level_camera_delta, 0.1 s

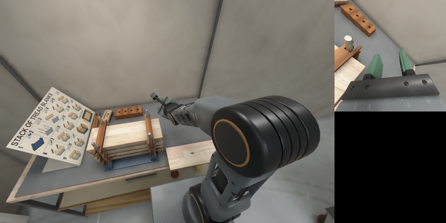R -24 459 499, -37 45 81, 48 -65 58, 42. Base. Head -12 46. Camera 727, 0 72 70, 100 0 0

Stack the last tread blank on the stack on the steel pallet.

R542533521521496486500 B500500500 E500500
